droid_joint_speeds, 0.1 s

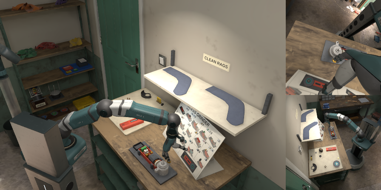R joints 74 52 51 79 165, 243 -649 123, 31 -50 -81, -42 69 -58, 96, tips 15 -12 123, 21 106 124, 4 107 125. Torso joints 577. Base. Camera -700 -923 1139, 75 38 -54, 44 -90 -2

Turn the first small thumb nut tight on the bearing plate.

[0.01, -0.10, 0.06, 0.03, -0.28, 0.00, 0.000, 0.000, 0.000, 0.000, 0.000, 0.000, 0.000, 0.000, 0.000, 0.000, 0.000, 0.000, 0.00]
